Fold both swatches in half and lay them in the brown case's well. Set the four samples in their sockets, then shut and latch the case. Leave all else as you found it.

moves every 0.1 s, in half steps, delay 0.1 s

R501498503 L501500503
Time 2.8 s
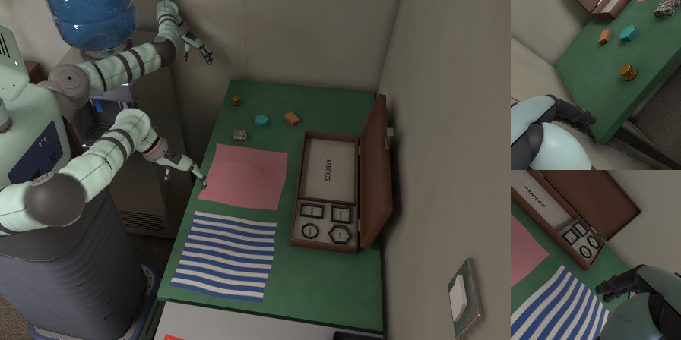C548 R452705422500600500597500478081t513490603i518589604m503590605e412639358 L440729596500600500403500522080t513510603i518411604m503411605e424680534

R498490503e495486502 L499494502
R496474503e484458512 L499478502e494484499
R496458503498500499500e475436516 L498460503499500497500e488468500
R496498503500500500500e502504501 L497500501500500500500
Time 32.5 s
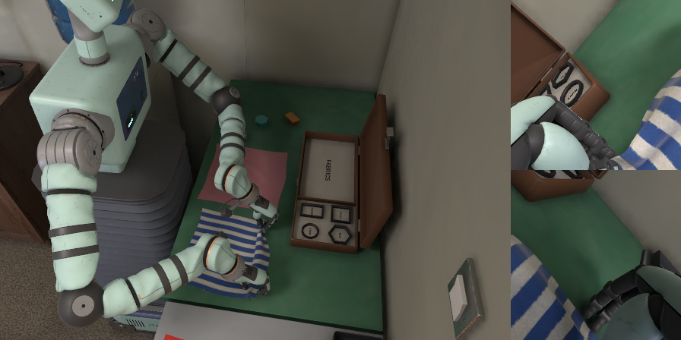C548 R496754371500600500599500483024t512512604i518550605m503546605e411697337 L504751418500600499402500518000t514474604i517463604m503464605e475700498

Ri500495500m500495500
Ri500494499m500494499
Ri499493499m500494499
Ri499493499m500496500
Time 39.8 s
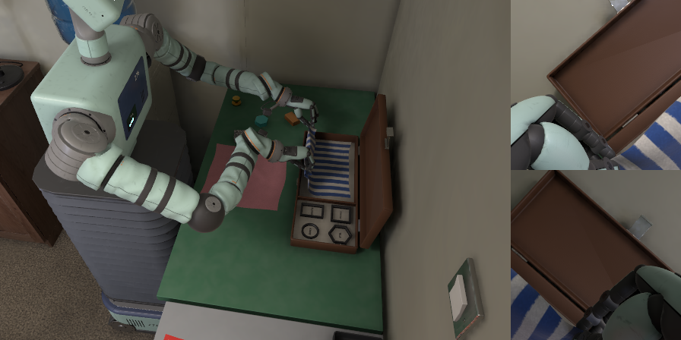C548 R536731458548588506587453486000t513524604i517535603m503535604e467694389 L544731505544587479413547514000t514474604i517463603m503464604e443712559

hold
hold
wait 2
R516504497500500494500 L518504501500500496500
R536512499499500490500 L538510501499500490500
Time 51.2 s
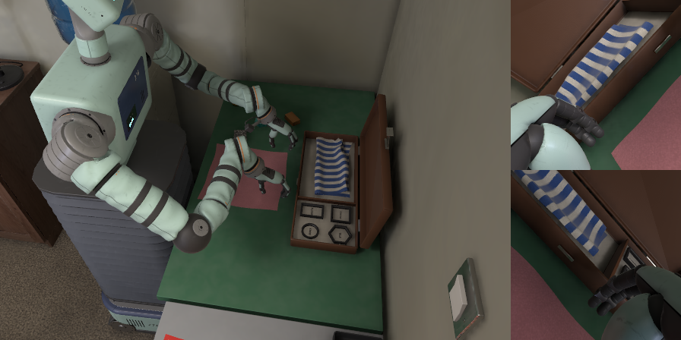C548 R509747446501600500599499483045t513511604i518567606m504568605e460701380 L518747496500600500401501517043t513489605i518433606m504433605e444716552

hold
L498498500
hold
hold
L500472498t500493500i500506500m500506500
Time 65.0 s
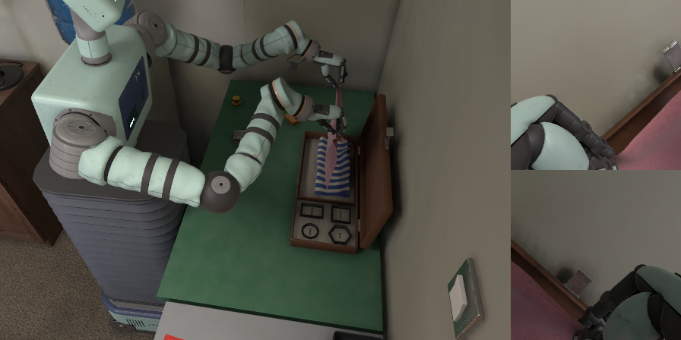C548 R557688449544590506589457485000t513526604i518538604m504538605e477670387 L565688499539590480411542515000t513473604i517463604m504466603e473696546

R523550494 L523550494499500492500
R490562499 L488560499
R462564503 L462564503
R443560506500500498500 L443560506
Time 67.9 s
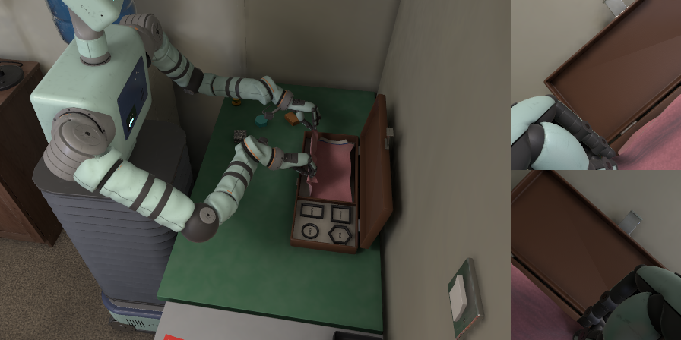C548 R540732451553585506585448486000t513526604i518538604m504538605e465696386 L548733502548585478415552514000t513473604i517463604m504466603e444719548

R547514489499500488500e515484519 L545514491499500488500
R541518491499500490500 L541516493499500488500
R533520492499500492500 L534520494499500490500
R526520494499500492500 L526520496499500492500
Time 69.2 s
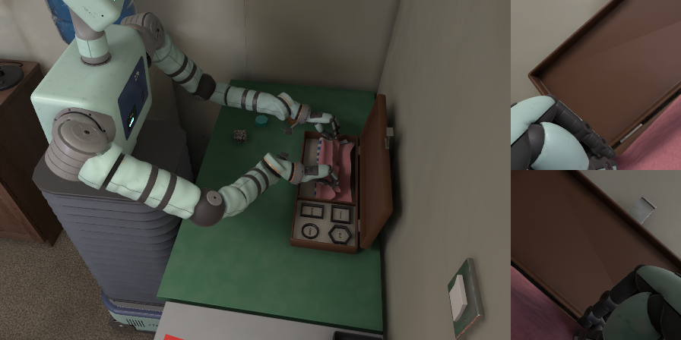C548 R555740449562578504578438487000t513527604i518538604m504538605e467695393 L563740500558578477422562512000t513473604i518463604m504466603e451718540

Rt499486501i501525502m500527501 Lt500518501i501472502m499467503
Rt499482501i500528501m500523500 Lt500523501i500469500m500474501
Rm500516499 Lt500517501m501483499
Rt500493500i499509499 Lt500507500i499491499m501492499
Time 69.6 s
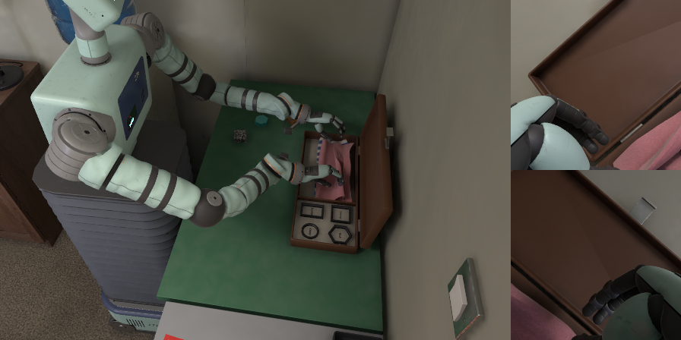C548 R555740449562578505578438488035t513515604i518563606m503563605e467695393 L563740500558578477422562512041t513488605i518435606m503436606e451718540

Rt500498500
Lm500498500
R500496500 L500494498
R508486499 L506486496
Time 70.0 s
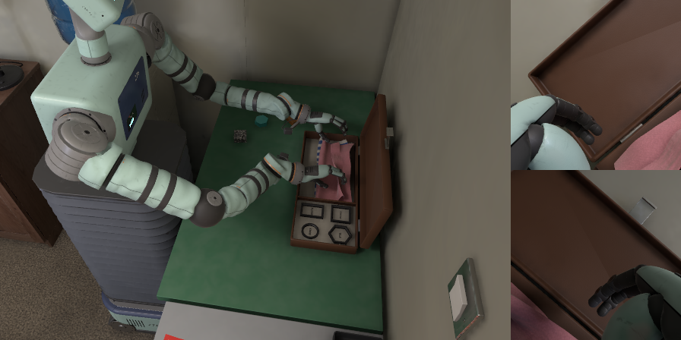C548 R555740449562578505578438488045t513511604i518568605m503568605e467694393 L563740500558578477422562512050t513492605i517429605m504430605e451718540

R516474495 L514478497
R512462497500500504500 L514472497500498502500
R500452494499500508500e513474481 L508468497500494504500
R474450476499502512500e507476452 L496456500501488510500
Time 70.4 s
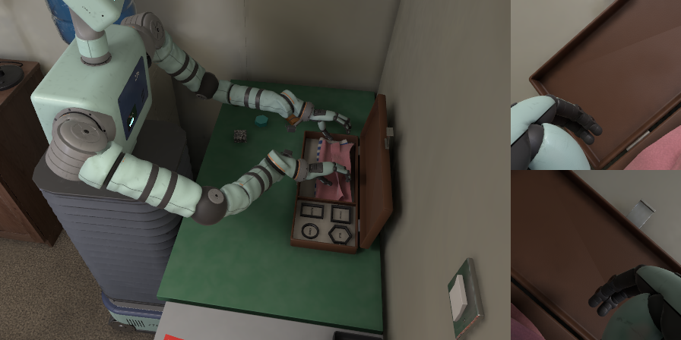C548 R558734448561579504579440488045t513511604i518568605m503568605e470690391 L566736499558579477421561511050t513492605i517430605m503430605e454717539

R449456454501502518500e495484427 L483450507501484516500
R436472439501502520500e482492417 L468462522501480520500e492506495
R431488429499502520500e474494416 L459482535501478520500
R429496427499500520500e468494416 L455496545501478520500
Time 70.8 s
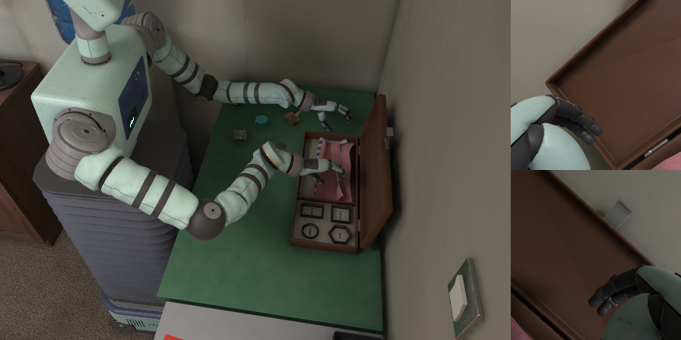C548 R546727438550587504586451487045t513511604i518568605m503568605e466688373 L561728503549586485413550501050t513492605i517430605m503430605e452719538

R429496427499500520500e464490419 L452502551500478522500
R427496427498502522500e461484423 L452504553500476522500
R427496427498502522500e459478427 L452502551500476522500
R429496425499502520500e457474431 L450504551500478522500
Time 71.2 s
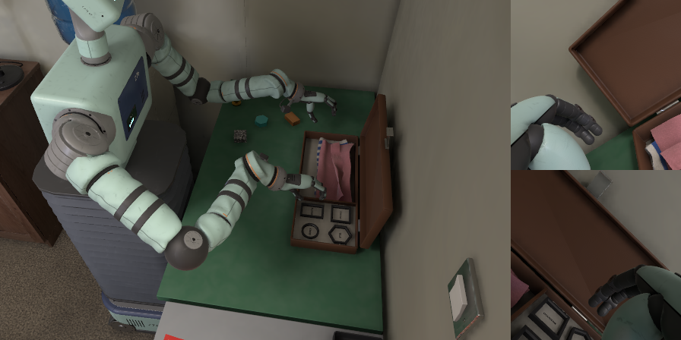C548 R530727422536593503593464487045t513511604i518568605m503568605e457685355 L551729515537593492408535485050t513492605i517430605m503430605e446722537

R429498425499502520500e453470433 L452506551502478522500
R429496427498502522500e450464436 L454512549502478522500
R429496427498502522500e448458438 L457518547500476522500
R429498427498502522500e444452442 L459524545500476522500
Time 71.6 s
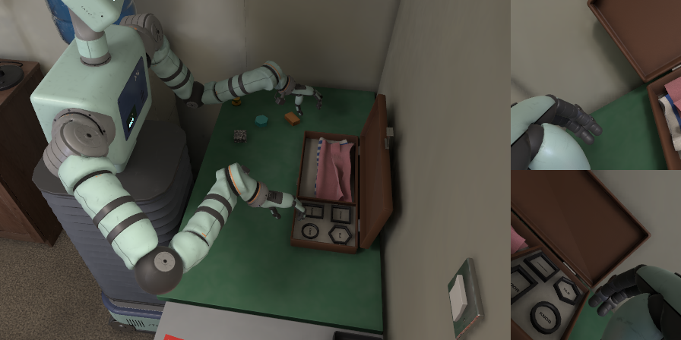C548 R515726406522598501597479487045t513511604i518568605m503568605e446677341 L540732526522597497407520469050t513492605i517430605m503430605e442724535

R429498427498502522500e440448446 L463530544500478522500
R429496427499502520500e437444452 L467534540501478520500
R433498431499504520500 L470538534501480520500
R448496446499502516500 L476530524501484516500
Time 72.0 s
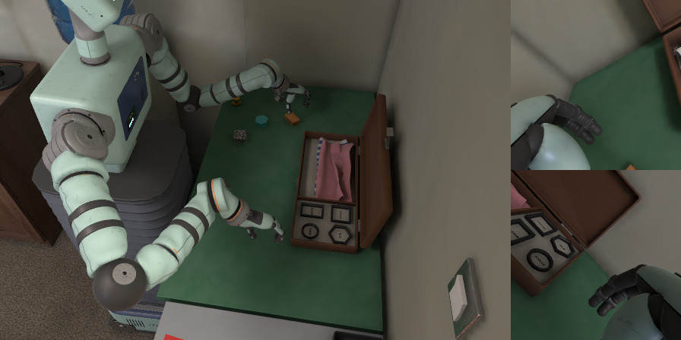C548 R499726390507600500599493486045t513511604i518568605m503568605e432665330 L532740535507600499412506454050t513492605i517430605m503430605e440726532

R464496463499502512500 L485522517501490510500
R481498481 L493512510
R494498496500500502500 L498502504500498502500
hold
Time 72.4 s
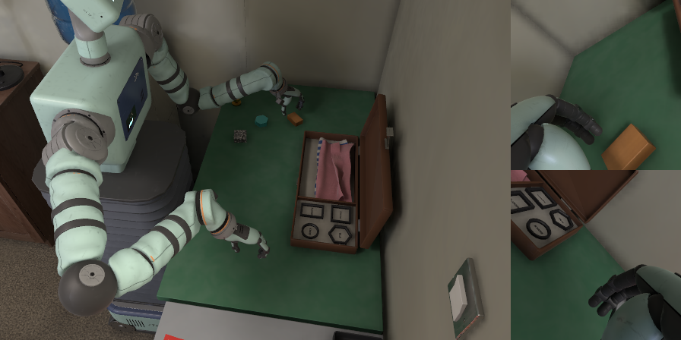C548 R492726383500600500599500485045t513511604i518568605m503568605e427661328 L529744538500600500414500448050t513492605i517430605m503430605e439726531

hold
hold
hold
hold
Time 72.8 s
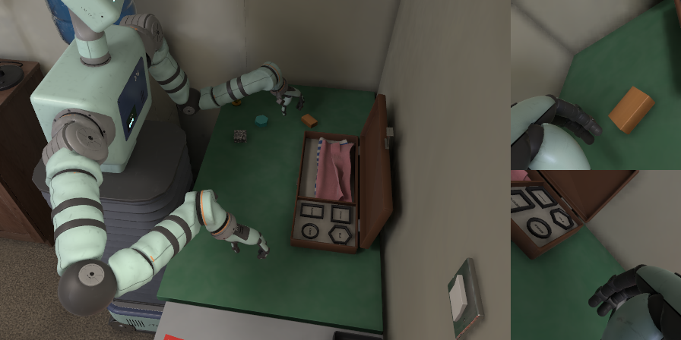C548 R492726383500600500599500485045t513511604i518568605m503568605e427661328 L529744538500600500415500448050t513492605i517430605m503430605e439726531

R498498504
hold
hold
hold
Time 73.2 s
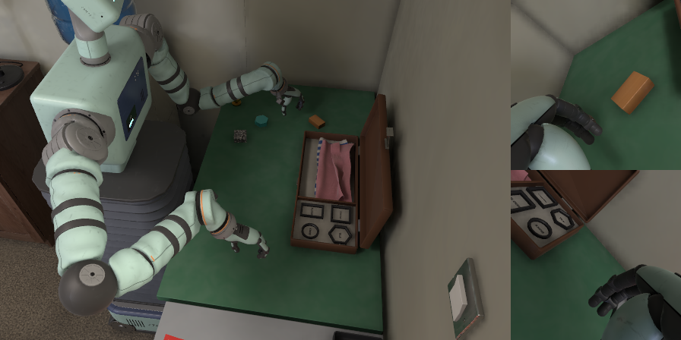C548 R492726383500600500599500485045t513511604i518568605m503568605e427661328 L529744538500600500415500448050t513492605i517430605m503430605e439726531

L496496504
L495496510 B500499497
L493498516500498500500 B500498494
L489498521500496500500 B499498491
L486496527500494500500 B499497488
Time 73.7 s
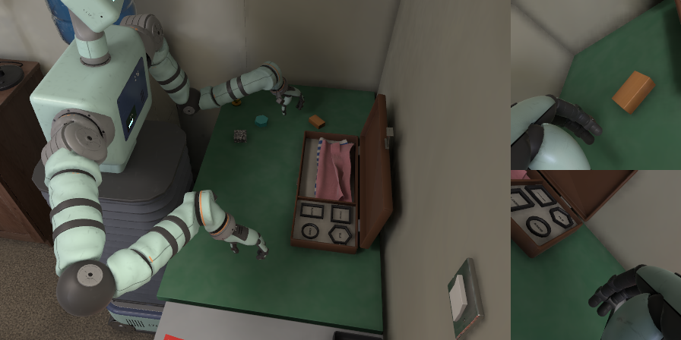C548 R491726381500600500599500483045t513511604i518568605m503568605e425661327 L529744538499600500415500448050t513492605i517430605m503430605e439726531

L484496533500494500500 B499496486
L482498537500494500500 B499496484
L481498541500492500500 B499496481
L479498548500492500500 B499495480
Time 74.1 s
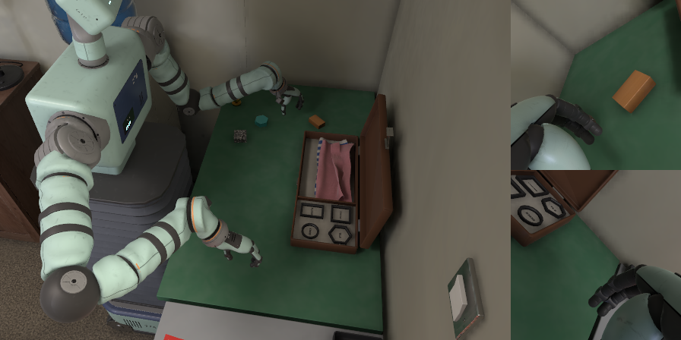C548 R486726375500600500598500479045t513511604i518568605m503568605e417661324 L528744538499600500415499448050t513492605i517430605m503430605e439726530

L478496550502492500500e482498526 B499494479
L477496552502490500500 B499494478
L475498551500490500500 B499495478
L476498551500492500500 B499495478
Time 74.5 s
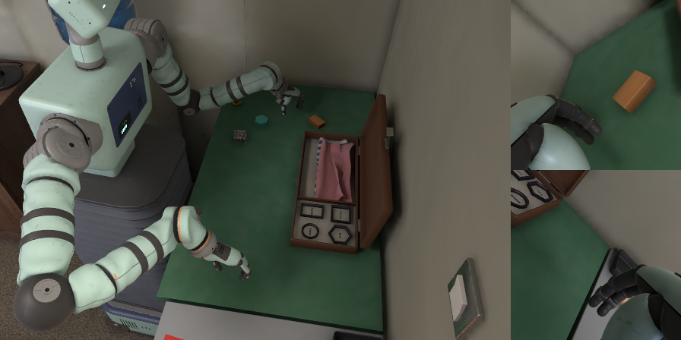C548 R480726367500600500596500472045t513511604i518568605m503568605e407661320 L529744538499600500415500447050t513492605i517430605m503430605e439726529

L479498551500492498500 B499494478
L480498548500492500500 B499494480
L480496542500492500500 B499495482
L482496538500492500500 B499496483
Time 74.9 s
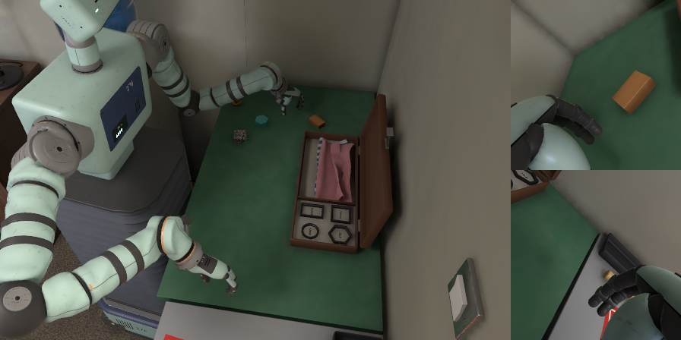C548 R473726360500600500594500466045t513511604i518568605m503568605e398661318 L529744538500600500415500448050t513492605i517430605m503430605e439726528

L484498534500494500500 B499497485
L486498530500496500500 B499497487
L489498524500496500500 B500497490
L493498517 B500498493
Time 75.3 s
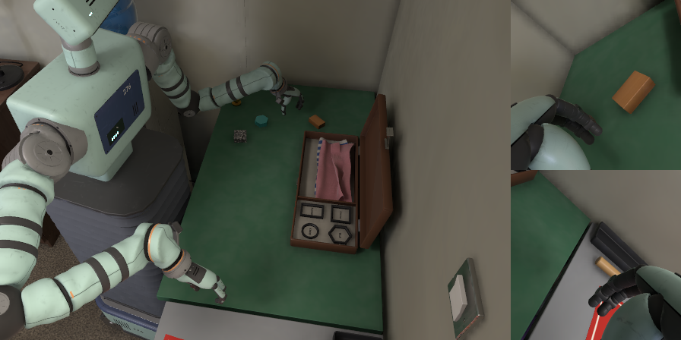C548 R468726355500600500593500462045t513511604i518568605m503568605e392661316 L529744538500600500415500448050t513492605i517430605m503430605e439726527

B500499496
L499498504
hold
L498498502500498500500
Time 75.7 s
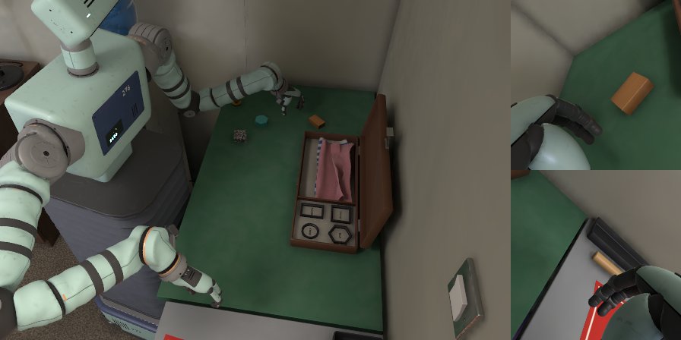C548 R467726354500600500592500461045t513511604i518568605m503568605e391661316 L529744538500600500414500448050t513492605i517430605m503430605e439725527

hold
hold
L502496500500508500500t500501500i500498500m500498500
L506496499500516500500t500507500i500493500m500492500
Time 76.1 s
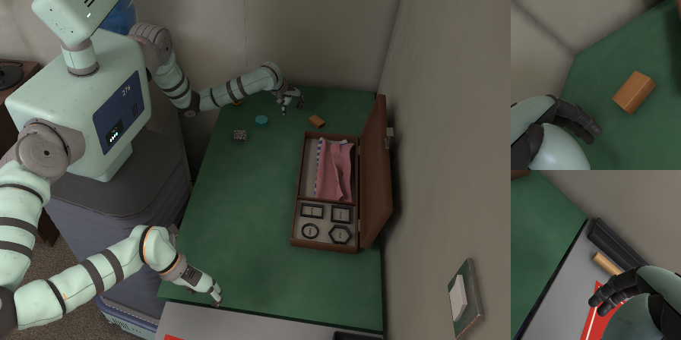C548 R467726354500600500592500461045t513511604i518568605m503568605e391661316 L529744538500600500414500448050t513492605i517430605m503430605e440725528

L510498498500524500500t500511500i500489500m500489500
L514498498500532500500
L516496497500534500500
L516496497498534498500
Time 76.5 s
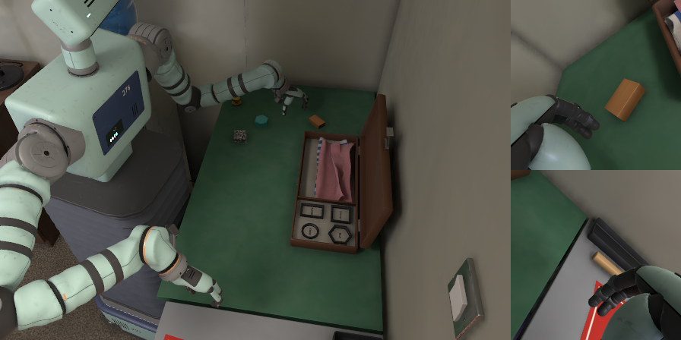C548 R467726354500600500592500461045t513511604i518568605m503568605e391661316 L532744537499600501406500467070t513502605i517419605m503419605e440723534

L516496497498536498500
L516496497500536500500
L516496497500534500500
L516496497498534498500
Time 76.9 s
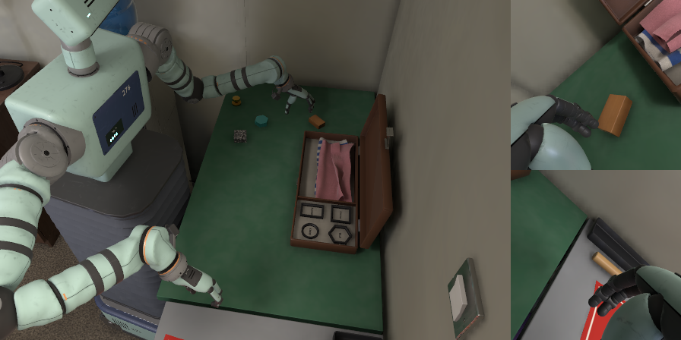C548 R467726354500600500592500461045t513511604i518568605m503568605e391661316 L536744537499600500400499494072t513503605i517418605m503419605e443719541

L516494497500536498500
L515494495500534500500
L515496495500534500500
L516498497500536498500
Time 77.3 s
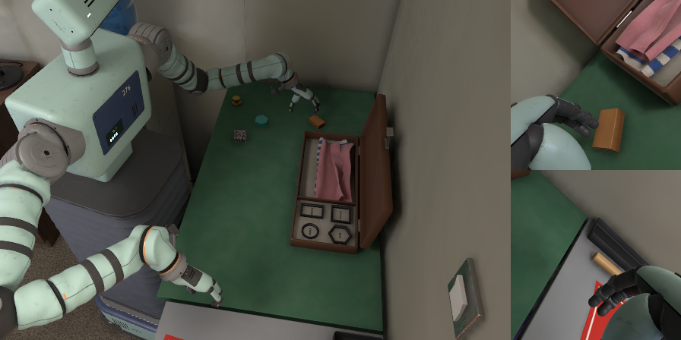C548 R467726354500600500592500461045t513511604i518568605m503568605e391661316 L540743536500600500402500520072t513503605i517418605m503419605e447714546

L516498497498536500500
L516496497498534500500
L516496497500534500500
L515498495500534500500
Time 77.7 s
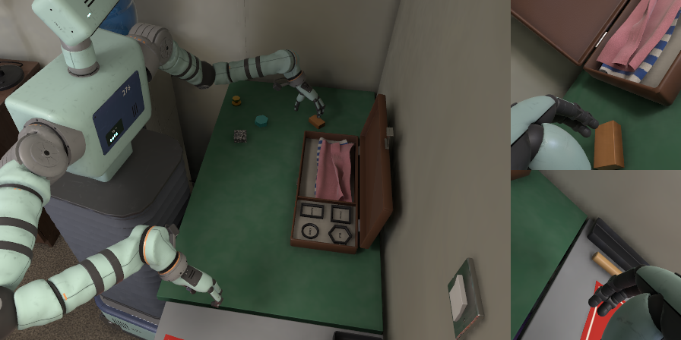C548 R467726354500600500592500461045t513511604i518568605m503568605e391661316 L544743535500600500411500546072t513503605i517418605m503419605e454710548

L515498495500534500500
L515498495500534498500
L514498498500534498500
L514498498500532500500
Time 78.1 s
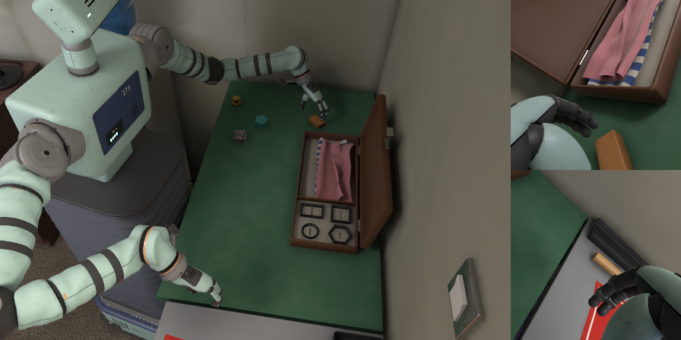C548 R467726354500600500592500461045t513511604i518568605m503568605e391661316 L548744534500600500427500568072t513503605i517418605m503419605e461706547

L509498496500526500500
L506496497500518500500
L502496500
hold
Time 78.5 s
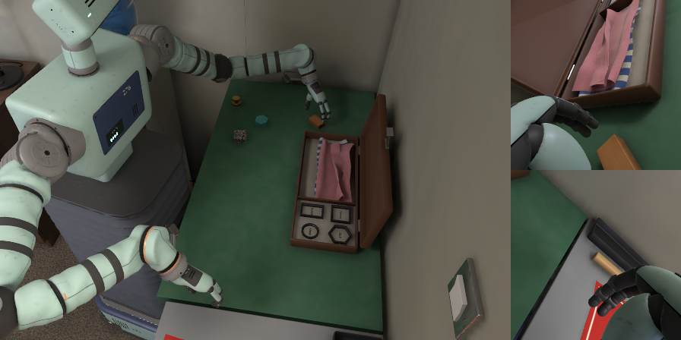C548 R467726354500600500592500461045t513511604i518568605m503568605e391661316 L550744533500600499440500580072t513503605i517418605m503419605e466703545

hold
L498478498500492500500t500498500i500504500m500502500
L499460496500482498500t500495500i500506500m500505500
L501454484500474498500i500506500e487506504
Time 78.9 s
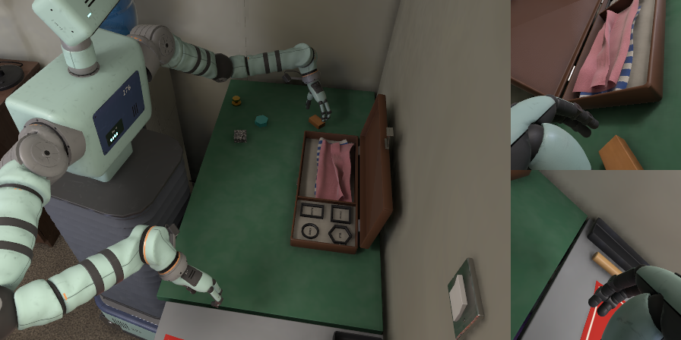C548 R467726354500600500592500461045t513511604i518568605m503568605e390661316 L550741533500600500436500577069t513502605i517421605m503419605e465703547

L507454468500468498500t500496500i500506500m500505500e491510495
L511470447500464498500t500496500i500506500m500505500
L516488428497464496500t500496500i500506500m500505500
L518496420497464496500t500496500i500506500m500505500
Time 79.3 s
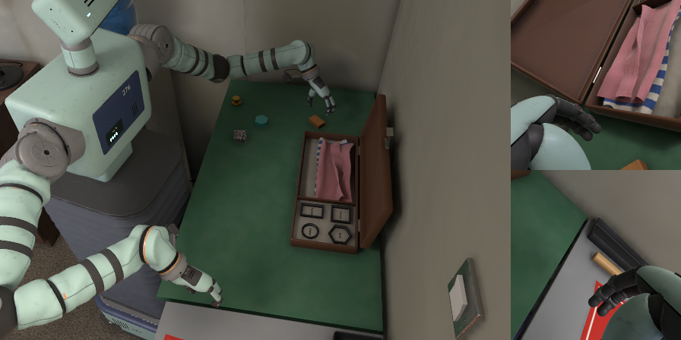C548 R467726354500600500592500461045t513511604i518568605m503568605e391661316 L552734524502600500419501559057t513497605i517428605m503426605e464706544

L518498418498464498500t500496500i500505500m500505500
L518498418498464498500t500496500i500505500m500505500
L518500420499464496500t500496500i500505500m500505500e519524436
L517502424499466496500t500496500i500505500m500505500e518524432
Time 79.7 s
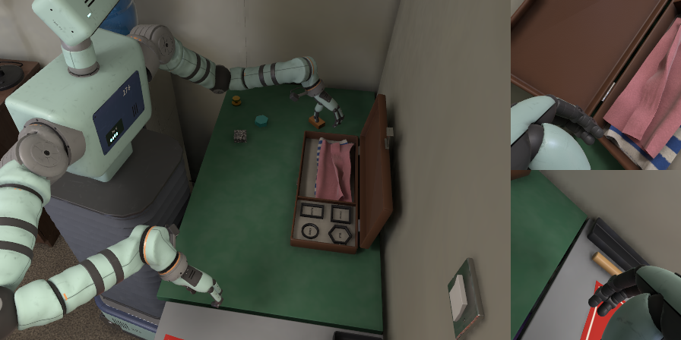C548 R467726354500600500592500461045t513511604i518568605m503568605e391661316 L557734506503600499406503534046t513492605i517435605m504432605e467711533

L515506434500470498500t500496500i500505500m500505500e515516438
L511520457500482498500t500496500i500504500m500505500
L507534481500492498500t500496500i500504500m500505500
L503538495t500495500i500504500m500505500
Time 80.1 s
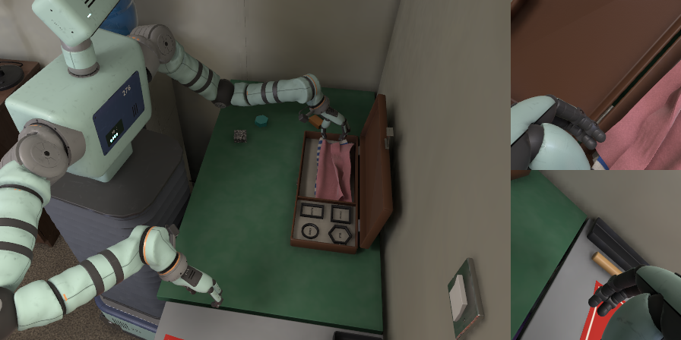C548 R467726354500600500592500461045t513511604i518568605m503568605e390661316 L561738494505600500401505516036t513488605i517440605m504438605e469714523

L502532500t500495500i500504500m500505500
L500522502t500495500i500504500m500505500
L498516502t500495500i500504500m500505500
L498516500t500495500i500504500m500505500
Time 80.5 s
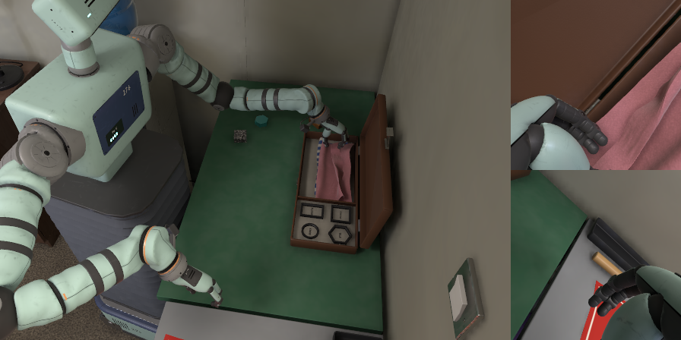C548 R467726354500600500592500461045t513511604i518568605m503568605e390661316 L561745493505600500401505515025t513482605i517445605m504444605e468715523

L498514500t500495500i500505500m500506500
L498512500t500494500i500505500m500506500
L498512500t500494500i500505500m500506500
L498506502t500494500i500505500m500506500
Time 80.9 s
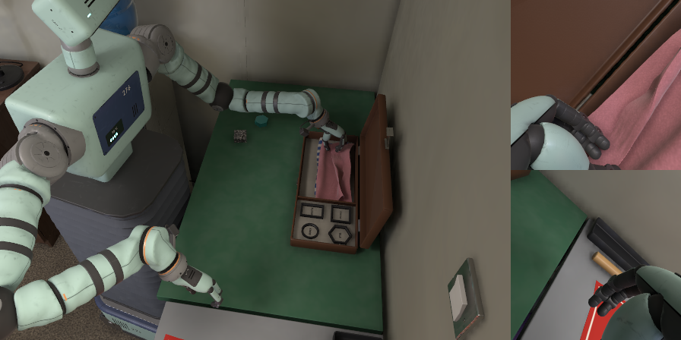C548 R467726354500600500592500461045t513511604i518568605m503568605e390661316 L561749493505600500401505515013t513476605i517451605m504451606e467715522

Lt500494500i500505500m500506500
Lt500494500i500505500m500506500
Lt500494499i500505499m500506499
Lt500494500i500506499m500505500
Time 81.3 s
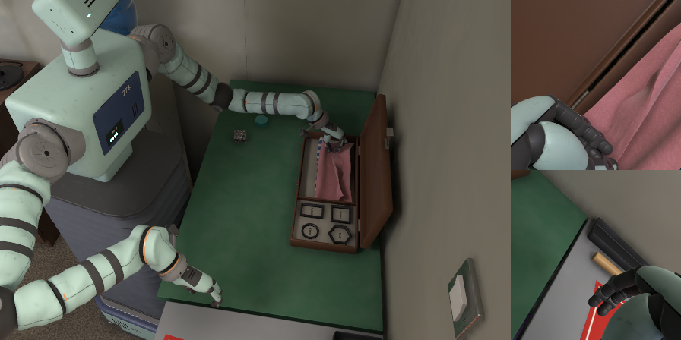C548 R467726354500600500592500461045t513511604i518568605m503568605e390661316 L561750494505600500401505515000t513469605i517456606m504458606e467715522

Lt500495500m500503500
L498498500t500494500i500504499
L498500500t500492499
L498500500t500493498i500503499m500502499
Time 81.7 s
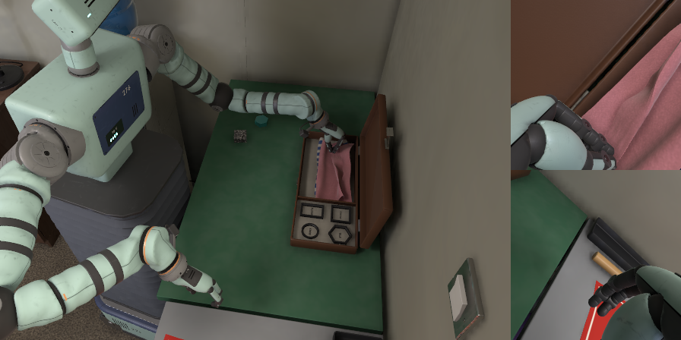C548 R467726354500600500592500461045t513511604i518568605m503568605e390661316 L561750494505600500401505515000t513467606i518458605m503461606e467715522

Lt501484494i499509497m500505497
L498498500t503474489i498516493m501508495
Lt504469486i497520490m502510494
Lt504471486
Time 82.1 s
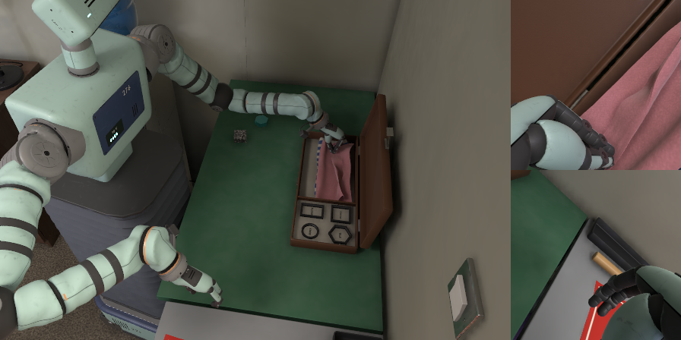C548 R467726354500600500592500461045t513511604i518568605m503568605e390661316 L561750493505600500401505515000t511462605i518460605m502462605e467715522

hold
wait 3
L498498500
L498500500
hold
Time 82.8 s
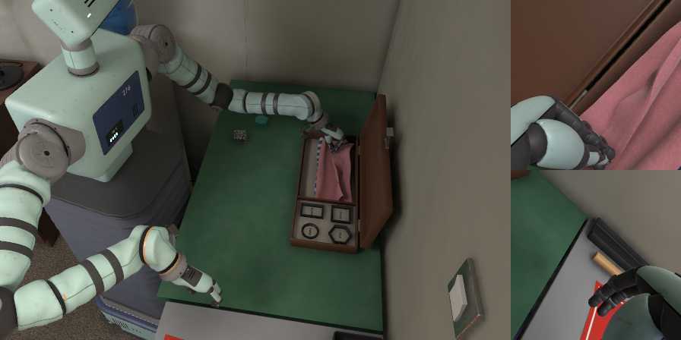C548 R467726354500600500592500461045t513511604i518568605m503568605e390661316 L561751493505600500401505515000t511460604i518462604m502462605e467715522

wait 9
L500498502
L510498500
L518498499
L522498496
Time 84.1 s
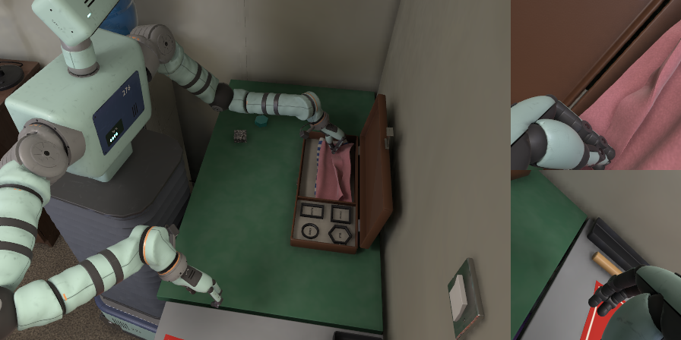C548 R467726354500600500592500461045t513511604i518568605m503568605e390661316 L563751493505600500401505516000t511460604i518462604m502462605e469714521

L524498496
L524498498
L522498498498500500500
L522498498
